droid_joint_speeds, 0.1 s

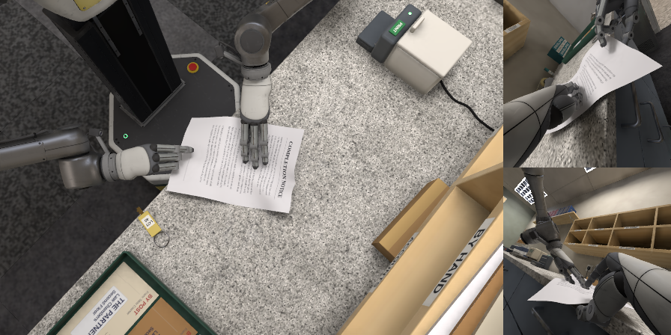R joints -11 58 -62 120 48 33 -15, 326 -150 15, 43 70 -57, 53 32 79, 24, tips 14 23 134, 17 78 135, 7 47 81, -11 43 71. L joints 55 40 -117 119 -17 -57 82, 409 28 -21, 22 5 -97, -55 83 -9, 37, tips 31 -107 97, 29 -155 104, 4 -166 110, -19 -156 106. Torso joints 850. Camera 623 -233 953, -15 17 -97, 75 66 -1

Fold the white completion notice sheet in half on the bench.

[0.01, -0.01, 0.04, 0.02, 0.03, -0.05, 0.00, 0.77, 0.000, 0.000, 0.000, 0.000, 0.000, 0.000, 0.000, 0.000, 0.000, 0.000, 0.000, 0.000, 0.00, 0.00, 0.00, 0.00, 0.00, 0.00, 0.00, 0.64, 0.000, 0.000, 0.000, 0.000, 0.000, 0.000, 0.000, 0.000, 0.000, 0.000, 0.000, 0.000, 0.000]
